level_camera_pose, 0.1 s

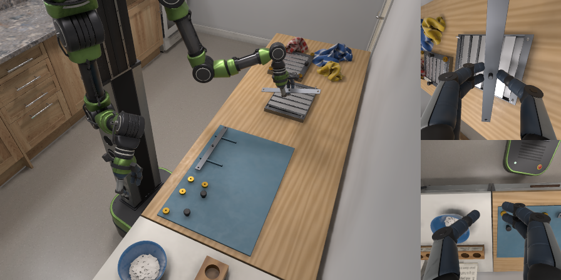R -276 869 671, 0 100 0, 38 0 93, 39, tips 0 -28 145, 12 27 147, -12 27 147. L 390 905 1299, 51 80 31, -31 51 -80, 19, tips 0 18 145, 12 -18 146, -12 -18 146. Base. Camera 1904, 0 69 72, 100 0 0
R431717418500600500538500593039t500500500i500500500m500500500 L597726575551580531469551420019t500500500i500500500m500500500 B500500500

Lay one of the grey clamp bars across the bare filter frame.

Ri500499500 L597726585535586537499540408004t500485495i500512496m500512496
